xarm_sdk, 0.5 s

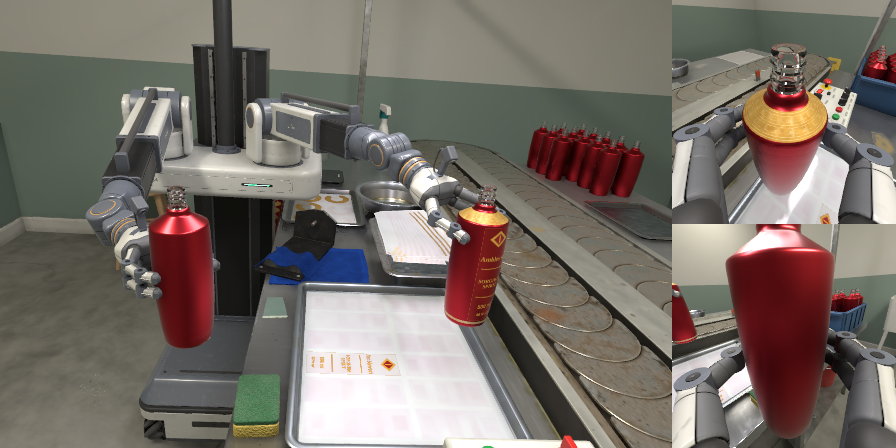R 772 103 210, 70 72 0, 72 -70 1, 72, tips 0 -44 145, 12 45 147, -12 45 146. L 693 551 266, 80 52 -31, 54 -84 0, 70, tips 0 44 145, 12 -43 147, -12 -43 147. Camera 1325 284 529, -92 5 -38, 3 100 7
right.set_servo_cartesian([771.9, 102.9, 209.8, 60.8, -89.4, 165.0])
right.set_gripper_position(484)
right.move_thumb(0.0, -44.1, 145.2)
right.move_index(11.5, 44.8, 146.5)
right.move_middle(-11.5, 44.8, 146.4)
left.set_servo_cartesian([693.1, 550.8, 266.2, -179.2, -72.2, 31.9])
left.set_gripper_position(469)
left.move_thumb(0.0, 43.8, 145.4)
left.move_index(11.5, -42.7, 146.6)
left.move_middle(-11.5, -43.2, 146.6)

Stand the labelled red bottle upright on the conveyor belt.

right.set_servo_cartesian([771.6, 102.6, 211.0, 57.7, -89.4, 168.1])
right.set_gripper_position(383)
right.move_thumb(0.0, -11.0, 137.5)
right.move_index(11.5, 15.0, 141.6)
right.move_middle(-11.5, 15.0, 141.5)
left.set_servo_cartesian([607.0, 641.2, 276.7, -179.6, -72.3, 41.2])
left.set_gripper_position(369)
left.move_thumb(0.0, 9.7, 136.8)
left.move_index(11.5, -14.1, 140.9)
left.move_middle(-11.5, -14.4, 140.8)
